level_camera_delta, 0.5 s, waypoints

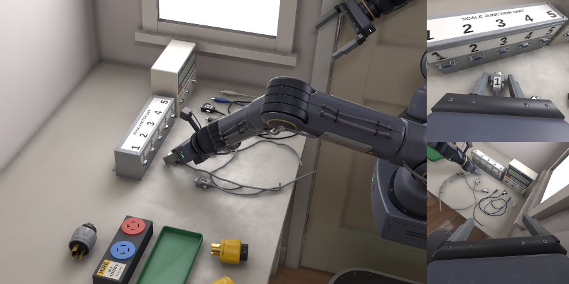R 343 800 1551, -76 65 -7, -34 -30 89, 110. L -75 1040 1318, -57 68 46, 63 0 78, 44. Camera 1058, 2 60 80, 100 -3 0

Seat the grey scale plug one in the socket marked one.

R500500500500500500500 L500484496499500499473
